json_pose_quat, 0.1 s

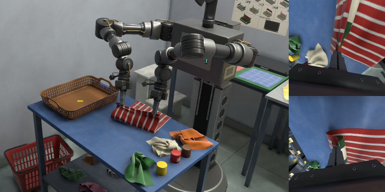R 508 -173 91, 28 27 -92, -90 -27 -35, 2. L 453 8 91, 32 11 -94, -90 -27 -34, 2. Base. Camera 1591 918 947, -67 -58 -47, -68 73 7
{"right": {"position": [0.508, -0.173, 0.091], "rotation": [0.196, -0.796, 0.572, -0.033], "gripper": 0.002}, "left": {"position": [0.453, 0.008, 0.091], "rotation": [0.143, -0.790, 0.588, -0.099], "gripper": 0.002}, "base": [0.000, 0.000, 0.000]}

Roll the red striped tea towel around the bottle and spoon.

{"right": {"position": [0.503, -0.174, 0.086], "rotation": [0.206, -0.797, 0.567, -0.037], "gripper": 0.000}, "left": {"position": [0.448, 0.007, 0.086], "rotation": [0.151, -0.788, 0.586, -0.110], "gripper": 0.000}}
